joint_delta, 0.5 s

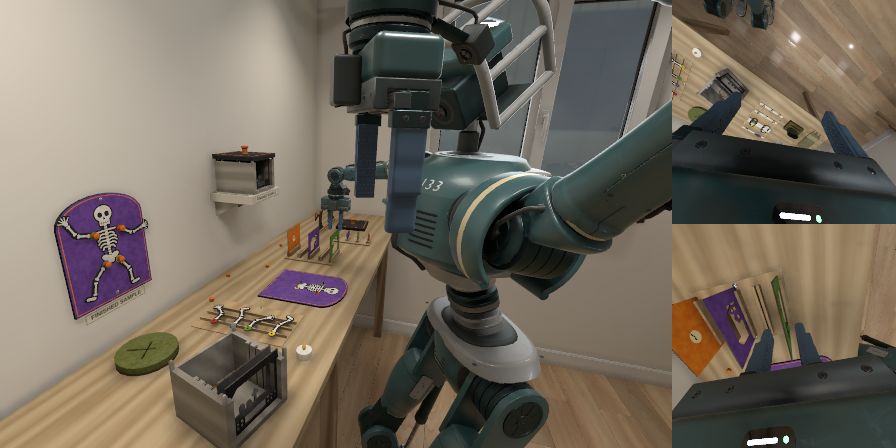R joints 88 117 -96 96 90 -81 -87, 195 -642 140, 0 0 -100, -91 41 0, 30. L joints 13 136 16 107 143 -100 23, 292 337 474, 0 0 -100, 0 100 0, 110. Torso joints 434. Base. Camera 370 621 537, -13 -95 -29, -99 13 3

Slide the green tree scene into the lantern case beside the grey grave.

R493491449493499557500500 L500500500500500500500500 B500500500
